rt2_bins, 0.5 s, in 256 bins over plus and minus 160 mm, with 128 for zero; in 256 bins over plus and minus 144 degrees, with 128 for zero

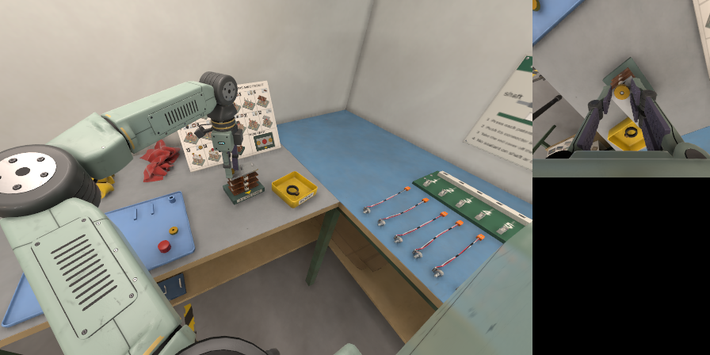R 719 -205 920, 0 0 -100, 80 -60 0, 30. Base. Camera 228 -44 1318, 65 -39 -65, -52 -86 0

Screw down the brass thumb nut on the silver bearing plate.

0 128 128 128 128 128 107 237 128 128 128
